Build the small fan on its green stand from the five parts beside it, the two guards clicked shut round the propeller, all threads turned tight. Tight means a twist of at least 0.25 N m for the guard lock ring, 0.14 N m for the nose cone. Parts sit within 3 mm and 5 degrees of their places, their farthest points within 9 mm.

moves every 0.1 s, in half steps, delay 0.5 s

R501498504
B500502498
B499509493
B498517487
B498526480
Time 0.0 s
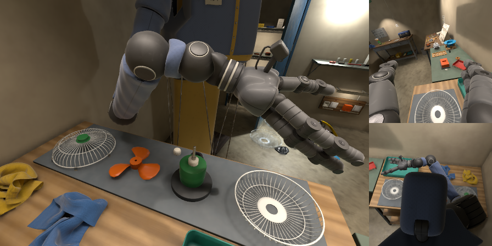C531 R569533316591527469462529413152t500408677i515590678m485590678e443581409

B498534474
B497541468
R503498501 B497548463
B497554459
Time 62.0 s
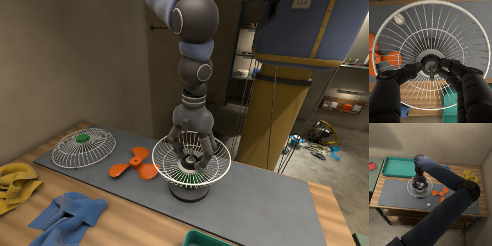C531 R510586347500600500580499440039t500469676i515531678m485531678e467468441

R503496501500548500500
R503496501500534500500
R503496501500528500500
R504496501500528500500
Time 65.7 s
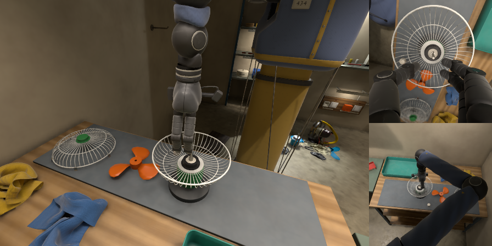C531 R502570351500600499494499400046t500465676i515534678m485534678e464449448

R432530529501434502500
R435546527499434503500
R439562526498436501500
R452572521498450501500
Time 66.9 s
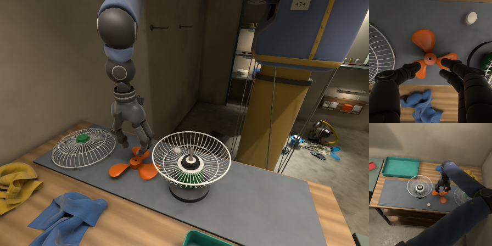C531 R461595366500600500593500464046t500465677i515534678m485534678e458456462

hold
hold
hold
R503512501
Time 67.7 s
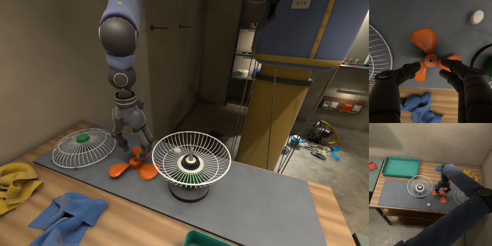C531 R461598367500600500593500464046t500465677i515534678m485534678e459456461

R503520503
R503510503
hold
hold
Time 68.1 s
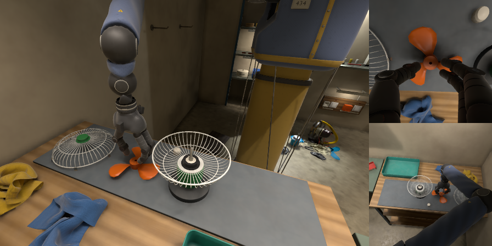C531 R461604367500600500593500463046t500465677i515534678m485534678e459460459

hold
hold
Rt500505500i500496500m500494500
hold
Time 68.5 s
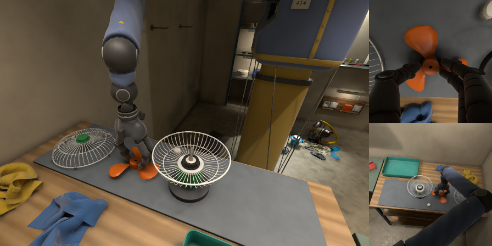C531 R461608367500600500593500463046t500465677i515534678m485534678e459462459

Rt500505500i500496500
Rt500505500i500496500m500495500
Rt500500499i500496501m500499500
Rt500502499i500499500m500498499
R503498501t500509497i500495498m500493497
Rt500517495i500490496m500488496
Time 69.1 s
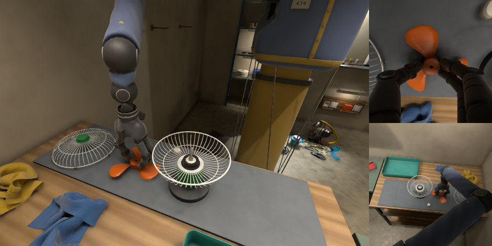C531 R461608367500600500593500463037t500470677i515530678m485529679e459462459

Rt500521493i500486496m500484496
Rm500485496
R503486501500502500500
R499468503500504500500
R491444505500512500500i500486496
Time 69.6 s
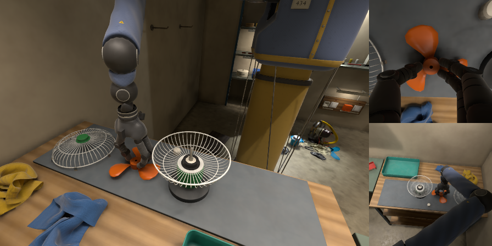C531 R461608367500600500593500463035t500471676i515528678m485528678e459462459

R480422509500522500500e492468524
R477406513500530500500
R484394508500536500500
R495390504503538501500e495462523
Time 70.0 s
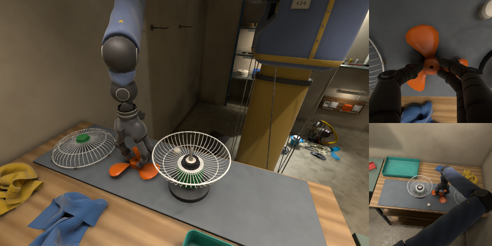C531 R461606367500600500592500461034t500472676i515528678m485528678e459461460

R508394497503536501500e500460511
R524408489502536499500e503468497
R541428483502538499500
R562452478502538499500
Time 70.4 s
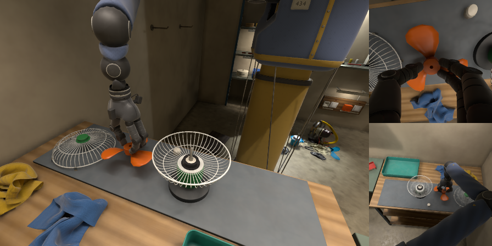C531 R456586369500600499582499442034t500472676i515528678m485528678e457453469

R580472469502536499500
R594490464503536501500e515502448
R603498461503536501500e519498440
R607498460500536500500e523488434
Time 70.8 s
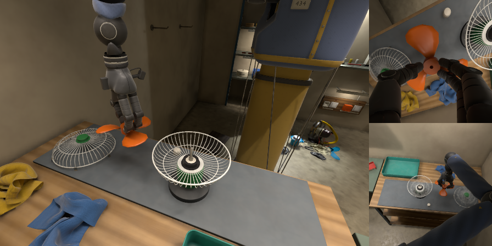C531 R460567367500600499562500421034t500472676i515528678m485528678e457445470

R604498463500536500500e524488436
R604500463500536500500e526498436
R596502466499534498500e524510443
R581500471499530498500
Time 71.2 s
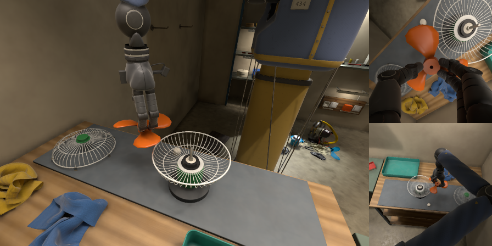C531 R480564359499600500537500407034t500472676i515528678m485528678e460444460

R560498478499522498500
R538498487500512500500
R516498497500504500500
R506496500
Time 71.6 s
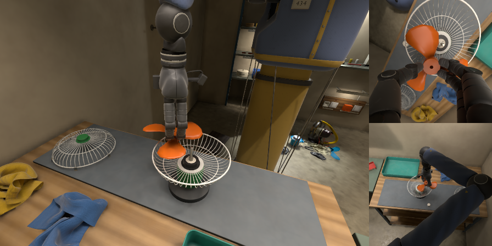C531 R502565351499600500511500401034t500472676i515528678m485528678e466443446

hold
hold
hold
hold
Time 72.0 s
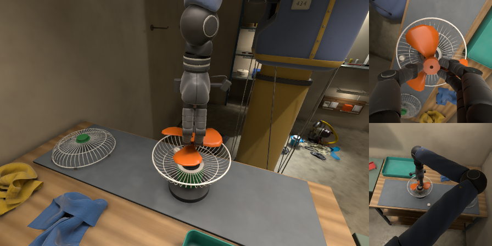C531 R511565347500600500500500400034t500472676i515528678m485528678e468444440

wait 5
R503498503
hold
hold
hold
R504504501
R504512501499500498500
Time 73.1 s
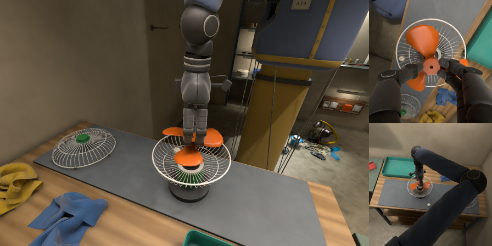C531 R511565347500600500500500400034t500472676i515528678m485528678e468444441

R503516501
R501512502
R503506501
hold
hold
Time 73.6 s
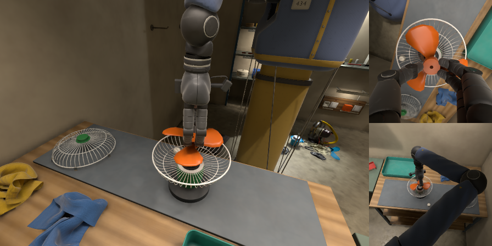C531 R511566347500600500500500400034t500472676i515528678m485528678e468445441

hold
R503510501
R503526501e501514496
R503532501e502518493
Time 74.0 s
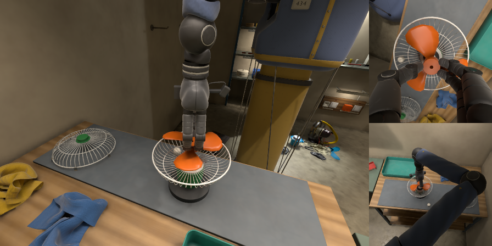C531 R511569347501600500500500400034t500472676i515528678m485528678e468447440

R503528501e501516496
R503522501
R503514501
hold
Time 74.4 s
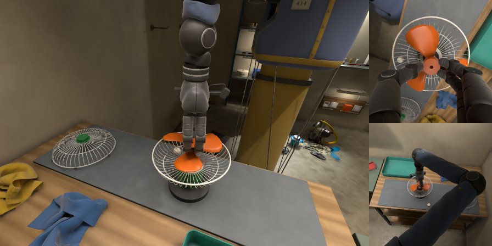C531 R511572347501600500500500400034t500472676i515528678m485528678e468448440

R503498501
hold
hold
Rt500514496i500489497m500488497
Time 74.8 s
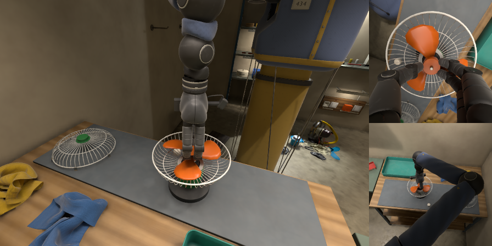C531 R511578347501600500500500400034t500472676i515528678m485528678e468451439

Rt500505499i500496499m500496499
Rt500499500i500501500m500501500
R503496501t500498500i500502500m500502500
R503480501t500497500i500503500m500503500
R503464503500496500500t500497500i500504500m500504500
R500452517500482500500i500503500
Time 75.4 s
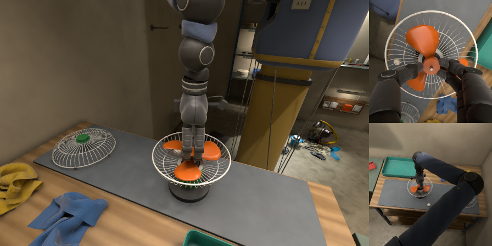C531 R511578347501600500500500400034t500471676i515528678m485528678e468451439

R494454536500466500500t500501500i500501500m500499500
R487470553500452500500t500506499i500496500m500495499e479476548
R484490563500440500500t500502500i500497500m500497500e480482550
R483500566500436500500t500505499i500496499m500496499e477490555
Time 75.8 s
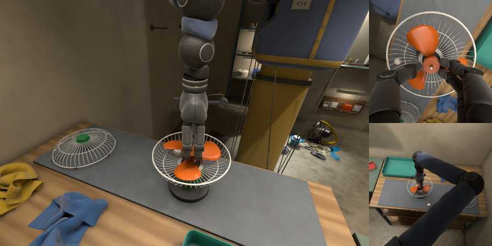C531 R510574347501600500501500400041t500468677i515531678m485531678e468449440

R485502565500434500500t500499500i500499500m500501500e480496552
R484504563500434500500m500501500e482496551
R484510561500434500500e481500554
R485516559500434500500e483506548
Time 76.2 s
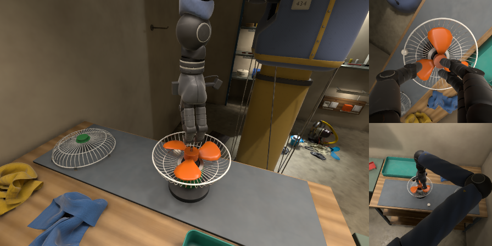C531 R507568358500600499536499407037t500470676i515530678m485529678e464443450

R488520555500436500500e486508543
R487528553500436500500e490508538
R488536551500434500500
R491546546500434500500e487538536
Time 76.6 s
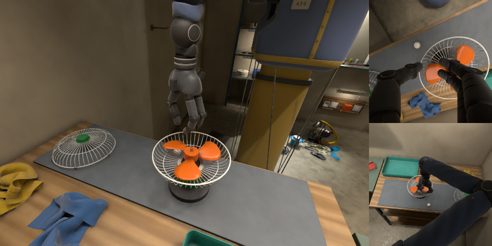C531 R503570372500600499577499436037t500470676i515530678m485529678e459442462

R491556539500436500500e487552530
R495574527500444500500
R500582511498456501500
R504570499498474501500
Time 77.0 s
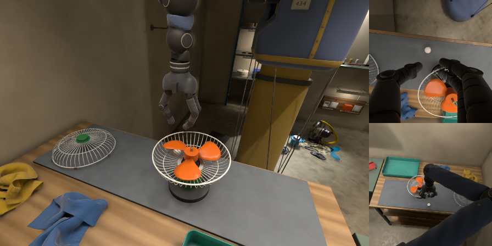C531 R500577383500600500598500482037t500470676i515530678m485529678e457443471

R506542492498490501500
R504516494
R504502501
R503496503500500500500
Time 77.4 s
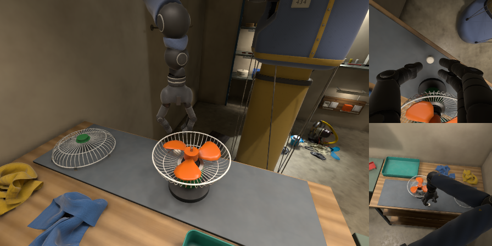C531 R498593389500600500597500524037t500470676i515530678m485529678e455454473

hold
hold
hold
hold
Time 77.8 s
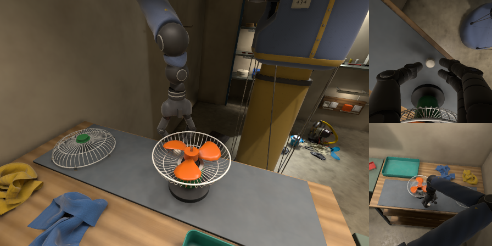C531 R498600388500600500596500528037t500470676i515530678m485529678e456457471

R505516496
R506534494
R506540492
R504534492
R505530496
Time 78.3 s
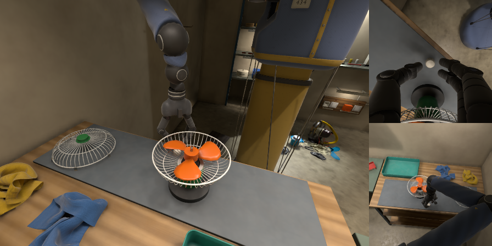C531 R498599388500600500596500528037t500470676i515530678m485529678e456457470

R503522497
R504512499
hold
hold
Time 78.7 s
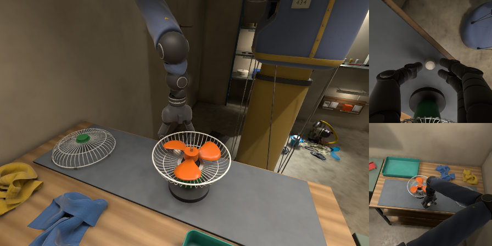C531 R499607386500600500596500528037t500470676i515530678m485529678e457462466

hold
hold
Rt500507500i500492500m500492500
Rt500511500i500489500m500489500
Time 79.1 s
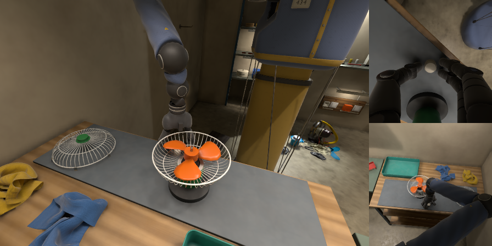C531 R499612386500600500596500528037t500470676i515530678m485529678e458464465

Rt500507500i500493500m500493500
Rt500504499i500497499m500497499
Rt500509496i500493497m500494497
Rt500515494i500489496m500490496
R503488501i500489496
R503470501t500514495i500488496m500489497e498484505
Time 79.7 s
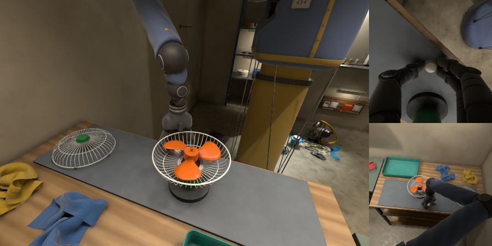C531 R499612386500600500596500528024t500476676i515523678m485522678e458464465

R503448501e496472512
R501426504e492466520
R501410502t500514495e492456526
R503402503e494454525
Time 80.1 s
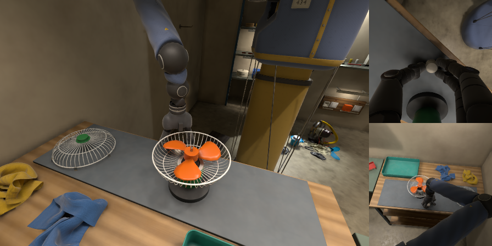C531 R499612386500600500596500528021t500478676i515522677m485521677e457464465

R503394501
R503396501503498501500
R507402485503488501500
R515420459502470499500e511458471
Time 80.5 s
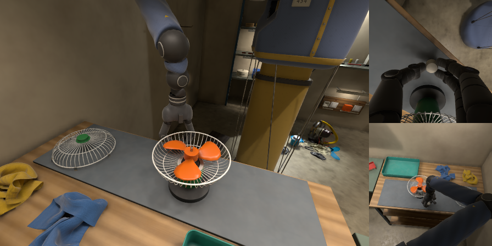C531 R499599386500600500596500528020t500478676i515522677m485521677e456456470

R523444432502452499500e519460440
R528476418500442500500e526476418
R528496411500438500500
R528502411500438500500
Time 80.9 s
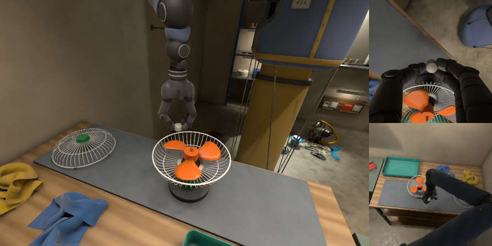C531 R499576386500600499595501530020t500479676i515522677m485521677e456445474

R529500413498438501500
R527498420498440501500e536492423
R523498434498450501500e534492435
R517498452498464501500e524496455
